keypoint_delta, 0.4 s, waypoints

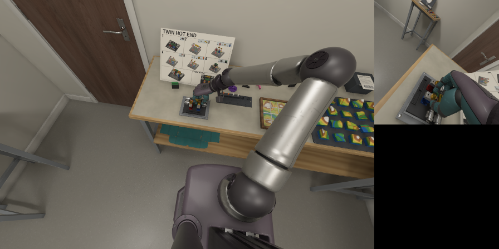R 67 706 510, -3 100 1, -98 -4 21, 10, tips 13 28 124, 18 63 126, 7 44 74, -10 41 66, -21 39 59. Base. Camera 791, 0 88 47, 100 0 0

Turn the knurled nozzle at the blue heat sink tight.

R500500500490500502510500498t491511499i508490499m500500499r500500500l500500500 B500500500
